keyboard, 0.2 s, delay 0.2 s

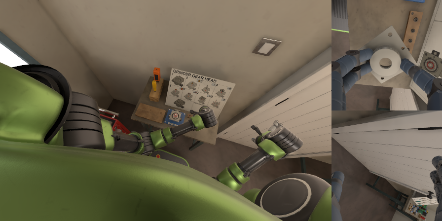R 544 676 171, 59 64 48, 50 -77 41, 126, tips 0 -75 146, 12 74 147, -12 74 147. L 227 803 285, 0 100 0, 28 0 96, 38, tips 0 27 145, 12 -28 146, -12 -28 147. Base. Head 20 66. Camera 918, 0 91 41, 100 0 0

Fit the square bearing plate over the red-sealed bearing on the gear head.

L> a28 f1 w10 q8 x15
